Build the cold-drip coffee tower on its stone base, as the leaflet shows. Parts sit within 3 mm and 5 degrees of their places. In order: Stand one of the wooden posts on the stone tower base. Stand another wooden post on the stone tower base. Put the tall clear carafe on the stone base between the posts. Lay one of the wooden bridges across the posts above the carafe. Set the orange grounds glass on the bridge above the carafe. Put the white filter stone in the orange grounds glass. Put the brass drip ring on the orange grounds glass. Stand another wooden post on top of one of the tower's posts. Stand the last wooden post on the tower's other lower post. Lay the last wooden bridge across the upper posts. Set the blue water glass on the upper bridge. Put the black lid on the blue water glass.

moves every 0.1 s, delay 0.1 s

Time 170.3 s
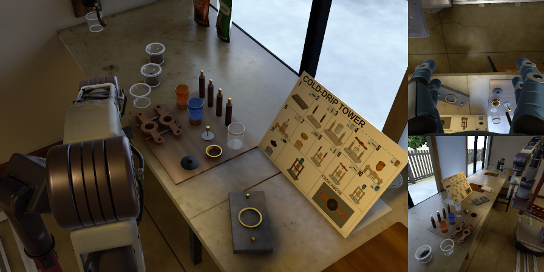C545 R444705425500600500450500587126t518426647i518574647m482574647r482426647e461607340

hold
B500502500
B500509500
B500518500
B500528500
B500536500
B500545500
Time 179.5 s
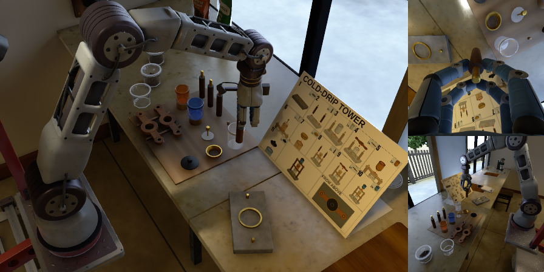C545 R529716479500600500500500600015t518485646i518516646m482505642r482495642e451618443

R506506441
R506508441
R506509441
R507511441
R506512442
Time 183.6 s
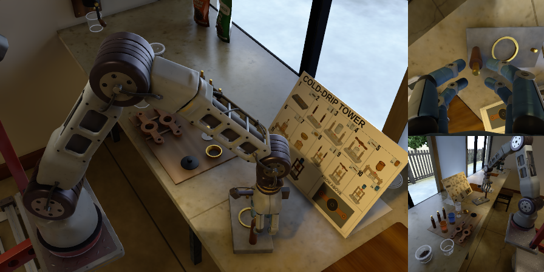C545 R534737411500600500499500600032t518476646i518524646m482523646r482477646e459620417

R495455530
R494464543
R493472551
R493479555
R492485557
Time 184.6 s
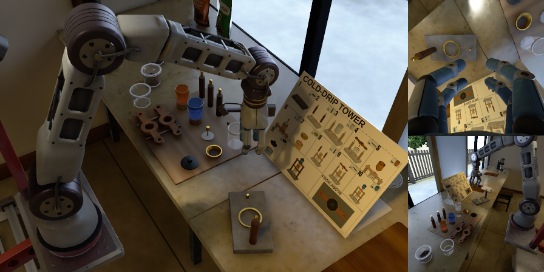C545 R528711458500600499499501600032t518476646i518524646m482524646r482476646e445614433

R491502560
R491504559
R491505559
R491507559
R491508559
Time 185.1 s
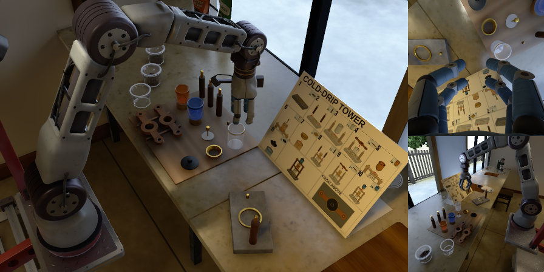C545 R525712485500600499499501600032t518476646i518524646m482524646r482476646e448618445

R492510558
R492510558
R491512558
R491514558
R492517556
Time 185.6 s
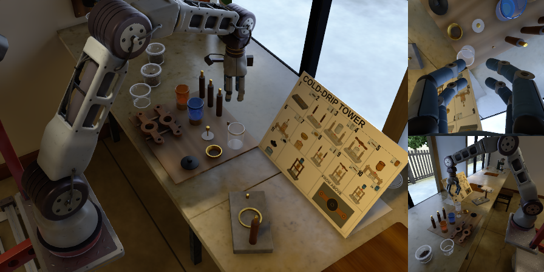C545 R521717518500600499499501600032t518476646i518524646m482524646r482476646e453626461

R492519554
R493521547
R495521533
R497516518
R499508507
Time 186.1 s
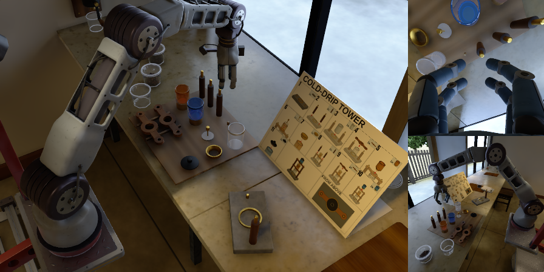C545 R518727543500600499499501600032t518476646i518524646m482524646r482476646e457638477

hold
R500500500
hold
R500506500
R500518500500501500500
R500529500
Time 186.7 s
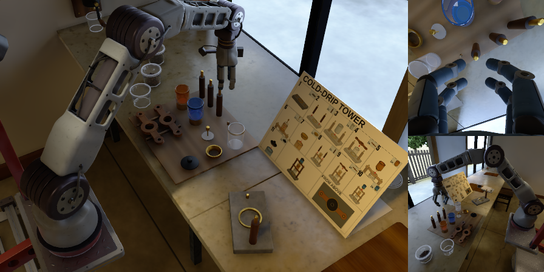C545 R517729545500600500499500600032t518476646i518524646m482524646r482476646e457640479

R500533500
R500530500
R500524500
R500516500t500503500i500498500m500497500r500503500
R500509500t500506500i500494500m500494500r500506500
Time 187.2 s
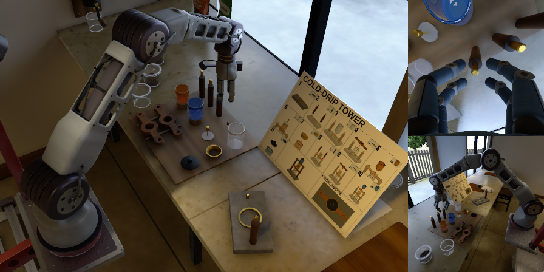C545 R518744545500600500500500600032t518476646i518524646m482524646r482476646e460644482

R500504500t500509500i500491500m500491500r500509500
Rt500501500i500497500m500498500r500502500
Rt500508497i500488496m500488496r500512496
Rt500516493i500478490m500478490r500522490
Rt500523489i500469484m500470484r500530484
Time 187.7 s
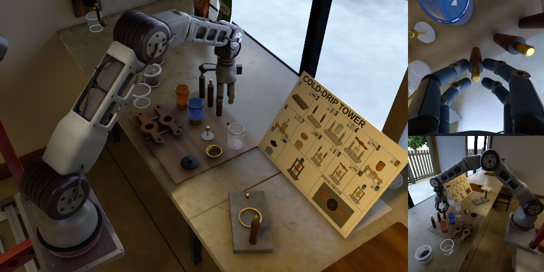C545 R518746545500600500500500600019t518482646i518518646m482516646r482484646e460645482

Rt500521490i500471485m500478488r500522488
Rt500521490i500469485m500481490r500519490
R500495500
R500485500
R501472498
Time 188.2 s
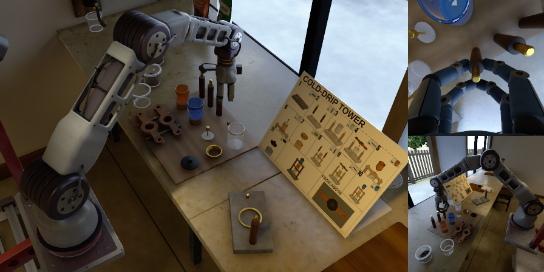C545 R517746545500600500500500600015t518485645i518516646m482505642r482495642e460645482

R502459492
R504454481
R506458467
R509469454
R511478447
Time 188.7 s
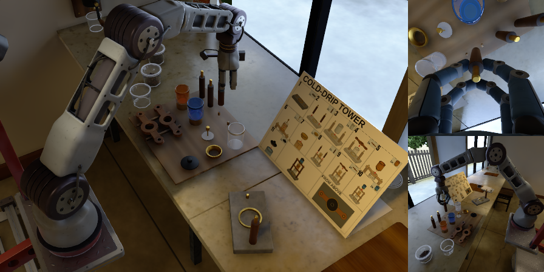C545 R519727538500600500500500600015t518485645i518516646m482505642r482495642e457636474

R512486444
R511491443
R511495443
R511498443
R511501442
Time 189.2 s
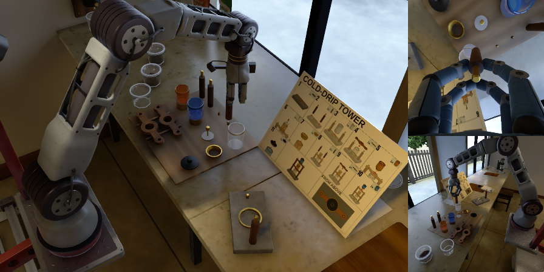C545 R524720509500600500500500600015t518485645i518516646m482505642r482495642e454624457

R512503442
R512506443
R511508443
R511510443
R511513444
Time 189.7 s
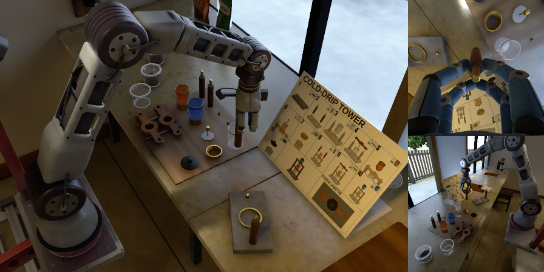C545 R528722483500600500500500600015t518485645i518516646m482505642r482495642e453619443

R511516445
R510519447
R509521455
R506521469
R503517483
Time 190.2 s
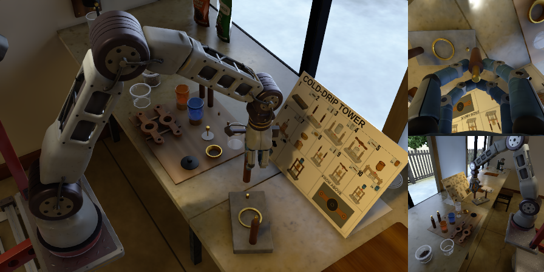C545 R533731453500600500500500600015t518485645i518516646m482505642r482495642e456619433

hold
R500502499
hold
hold
R500504500500500501500
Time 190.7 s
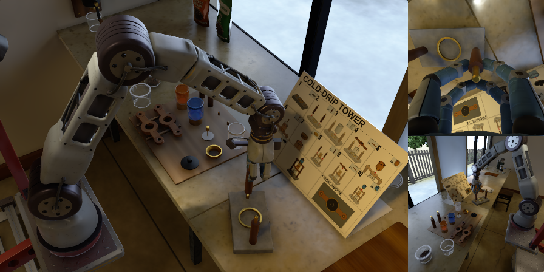C545 R534735448500600500500500600015t518485645i518516646m482505642r482495642e458620432

R500509500
R500513499
R500513500
R500512500
R500510500
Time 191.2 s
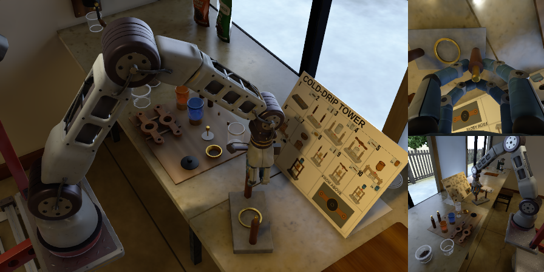C545 R534740448499600500500500600015t518485645i518516646m482505642r482495642e461622433

R500506500
hold
R500500500
hold
Rt500516493i500476489m500486492r500514492
R500500500t500506498i500491497m500495498r500505498
R500501500t500499500i500500501m500500501r500500501
Ri500501500m500501500r500499500
hold
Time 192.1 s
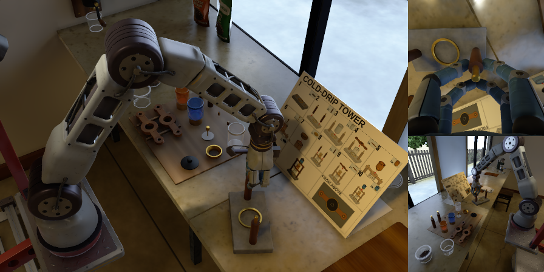C545 R534743448499600500500500600017t518483646i518517646m482506643r482494643e462623433

Rt500500499i500501499m500501499r500499499
Rt500497500i500502500m500502500r500498500
Rt500493500i500506500m500510502r500490502
Rt500493501i500506500m500513503r500487503
Rt500496501i500504500m500513503r500487503
R500498500
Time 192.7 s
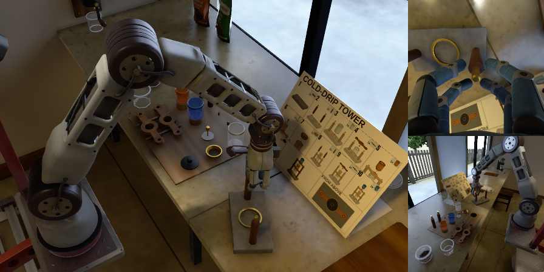C545 R534743448499600500500500600031t518476646i518523646m482517645r482483645e462623433

R500489500m500505501r500495501
R500478501t500499500i500502500m500505501r500495501
R500463505t500495500i500505501m500507501r500493501
R498453511t500492500i500509501m500510501r500490501
R495454525t500489500i500511500m500511500r500489500
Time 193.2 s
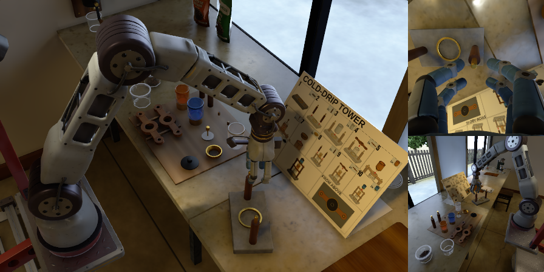C545 R534732450499600500500500600037t518473647i518527647m482526646r482474646e458620432

R493465540m500509500r500491500
R491481552
R490494556i500502500
R490506558
R490512558501500500500
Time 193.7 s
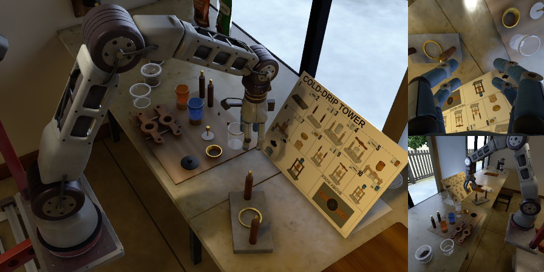C545 R530720472499600499500501600056t518464647i518536646m482536647r482464647e452618439

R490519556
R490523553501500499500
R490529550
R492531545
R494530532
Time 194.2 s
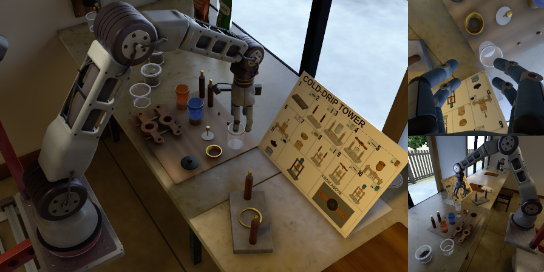C545 R526731500500600500500500600057t518464647i518536647m482536647r482464647e456624453

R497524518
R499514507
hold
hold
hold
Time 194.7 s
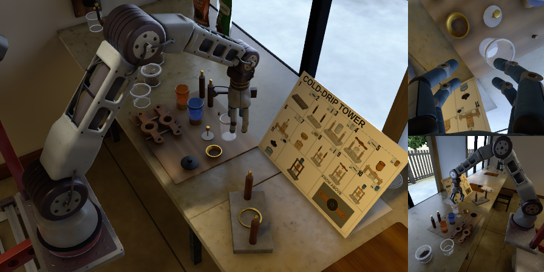C545 R525739507500600500500500600057t518464647i518536647m482536647r482464647e460629460

hold
hold
R497494505
R493489511
R487491523
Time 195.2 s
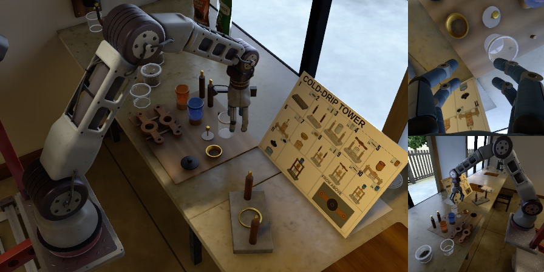C545 R524738508500600501500499600057t518464647i518536647m482536647r482464647e459629460

R483498530
R484506527
R490510517
R496509508
R498504503500500500500
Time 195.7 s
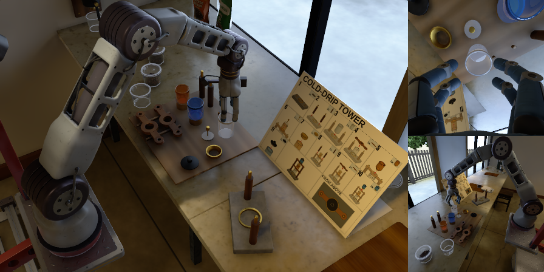C545 R518738519500600500500500600057t518464647i518536647m482536647r482464647e457630465

hold
hold
R500509501
R499518502
R499524501
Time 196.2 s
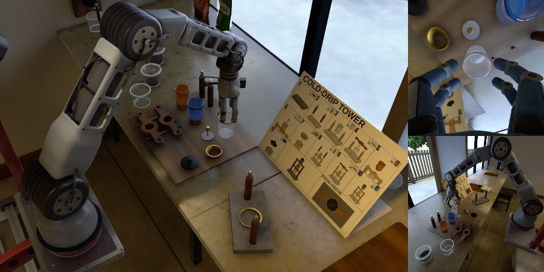C545 R518742520500600500500500600057t518464647i518536647m482536647r482464647e457631466

R499521500t500502500i500498500m500498500r500502500
R500516500t500505500i500495500m500495500r500505500
R500509500t500509500i500491500m500491500r500509500
Rt500504500i500493500m500493500r500506500
Rt500505499i500492499m500492499r500508499
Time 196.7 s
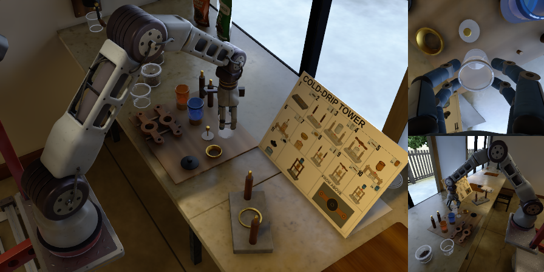C545 R518750520500600500500500600045t518470647i518531647m482531647r482469647e460634469

Rt500511497i500484496m500485496r500515496
Rt500518495i500476492m500477492r500524492
Rt500517495i500476492m500477492r500524492
hold
R500498500m500479493
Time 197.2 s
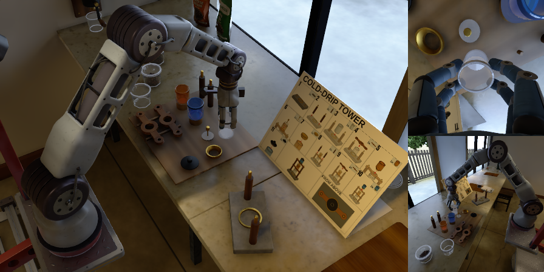C545 R518750520500600500500500600039t519473646i518528646m482526646r482473646e460634469

R500490499
R500479497
R502466488
R504458478
R505455469
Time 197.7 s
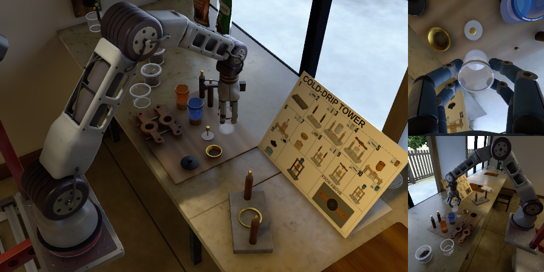C545 R518740517500600500500500600039t519473646i518528646m482526646r482473646e457631466

R506458464
R507461459
R507463457
R507465455
R507468453499500501500
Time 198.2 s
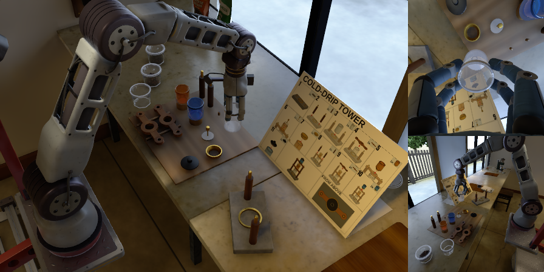C545 R521719497500600501500499600039t519473646i518528646m482526646r482473646e450620451

R508471451
R508474451
R508477449
R509480447
R509485445
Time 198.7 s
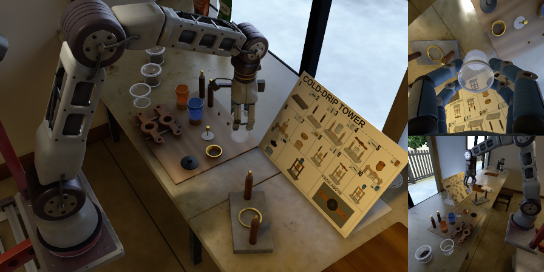C545 R524706471499600500500500600039t519473646i518528646m482526646r482473646e443614438

R509492445
R509502445
R508511447
R507524452
R507535459
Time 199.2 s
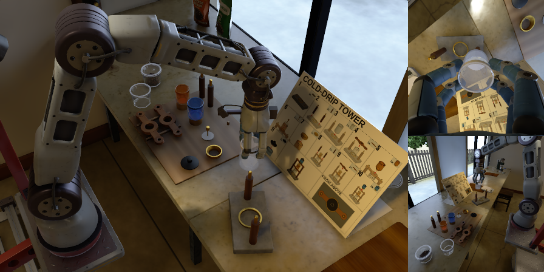C545 R528706444499600500500500600039t519473646i518528646m482526646r482473646e441612428

R505545468
R503550477
R502552486
R501551491
R501541495
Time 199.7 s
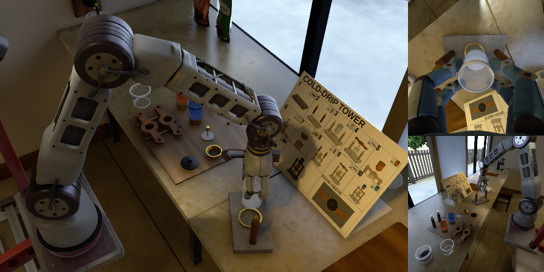C545 R530730431499600500500500600039t519473646i518528646m482526646r482473646e451616424

R500529498
R500515500
hold
hold
hold
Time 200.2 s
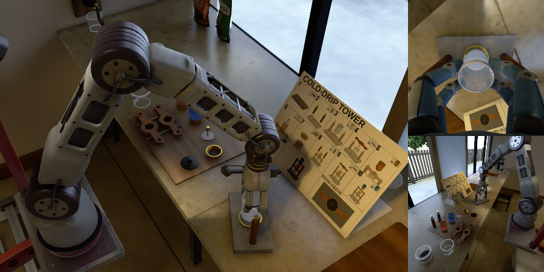C545 R530741430499600500500500600039t519473646i518528646m482526646r482473646e458619424

hold
R500504500500499501500
R500508499
R500512499
R500512500
R500509500
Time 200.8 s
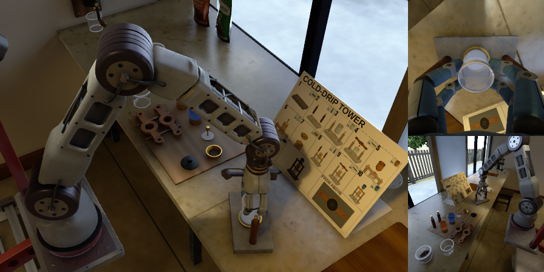C545 R530744430498600500499500600039t519473646i518528646m482526646r482473646e460620425

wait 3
R500500500t500508498i500488497m500489497r500511497
Rt500499500i500499500m500499500r500501500
Ri500501500m500501500r500499500
R500500500
Rt500500499i500501500m500501500r500500499
Rt500499500r500499500
Rt500495500i500504500m500505500r500495500
Rt499492500i500507500m500509500r500492500
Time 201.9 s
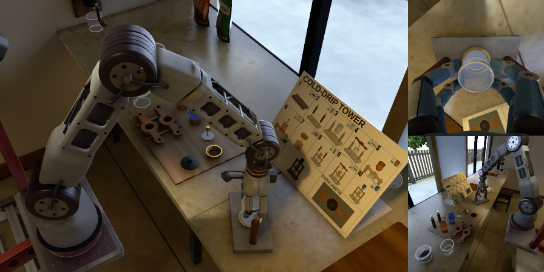C545 R530746430499600500499500600044t519470646i518530646m482528646r482471646e461621425

Rt499493500i500507500r500492500
Rt500497500i500504500r500496500
R500499500m500502501
R500490500r500500501
R499478501t500501501i500499501m500499501r500501501
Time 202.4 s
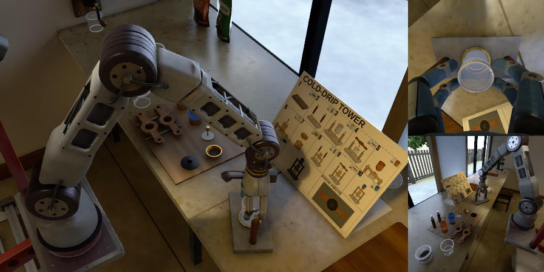C545 R530746430499600500499500600057t519463646i518537646m482537646r482464646e461621425

R497463505500502500500t500503500i500495500m500495500r500505500
R492455510500504500500t500501500i500499500m500499500r500501500
R483455520500506500500
R475462529500509500500m500501500
R468472538500512500500
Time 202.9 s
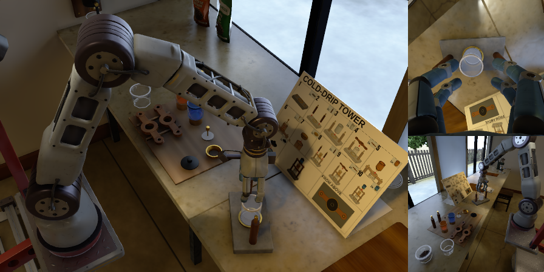C545 R526728434499600500504500600054t519465646i518535647m482535647r482465646e449615425

R465481541500513500500
R463490544500514501500
R463494544501514501500
R462499544501514500500
R462502544501514500500
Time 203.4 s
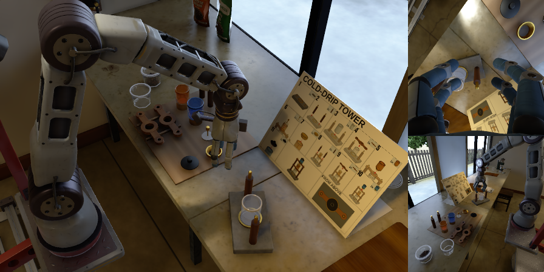C545 R509719455499600500527501596055t519465646i518536647m482535647r482465647e433609430

R462505545500514500500
R463507545500514500500
R463509544501514500500
R463511543501514501500
R463513543501514501500
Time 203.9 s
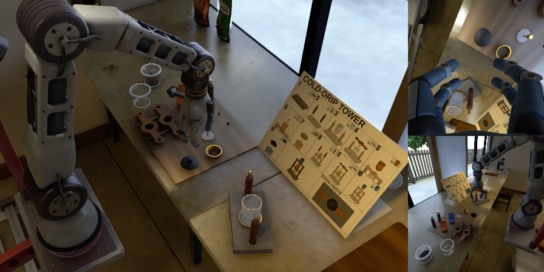C545 R490722478500600500549500587055t519465646i518536647m482535647r482465647e426608434

R463515543500514500500
R464517543501514500500
R464519542501514500500
R465521541501513500500
R465523541500513500500
